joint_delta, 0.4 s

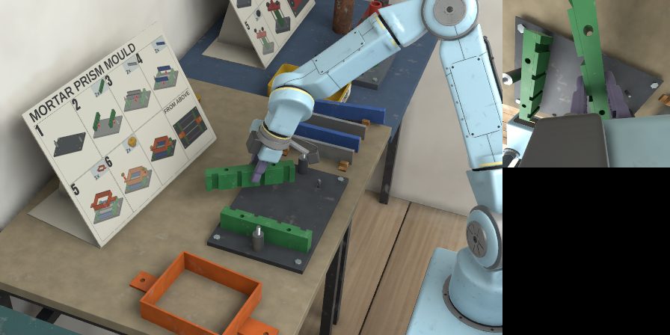R joints 51 38 61 115 -51 37 -12, 555 -22 880, 29 20 -94, 56 -83 0, 24. Torso joints 413. Camera 102 1130 1893, 29 -72 -63, -92 -39 2

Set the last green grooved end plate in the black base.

R541371403613546376738490
